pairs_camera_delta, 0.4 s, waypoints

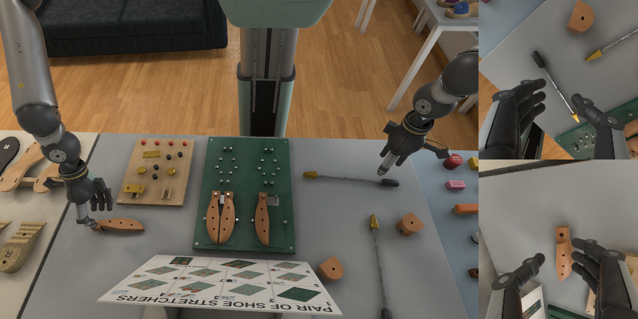R -400 154 773, 3 78 62, -1 -62 78, 42, tips 0 -31 145, 23 29 146, 0 29 146, -23 29 147. L 407 11 757, 3 57 82, -67 62 -41, 40, tips 0 30 145, 23 -28 147, 0 -28 147, -23 -28 147. Base. Camera 775, -2 -57 -82

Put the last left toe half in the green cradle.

R: position x=+1 y=+30 z=+41 rotation rx=-0.3 ry=-0.3 rz=-0.4 grip=+1 thumb thumb_x=+0 thumb_y=+0 thumb_z=+0 index index_x=+0 index_y=+0 index_z=+0 middle middle_x=+0 middle_y=+0 middle_z=+0 ring ring_x=+0 ring_y=+0 ring_z=+0 | L: position x=+0 y=+0 z=+0 thumb thumb_x=+0 thumb_y=+0 thumb_z=+0 index index_x=+0 index_y=+0 index_z=+0 middle middle_x=+0 middle_y=+0 middle_z=+0 ring ring_x=+0 ring_y=+0 ring_z=+0 | base forward=+0 left=+0 turn_left=+0.0
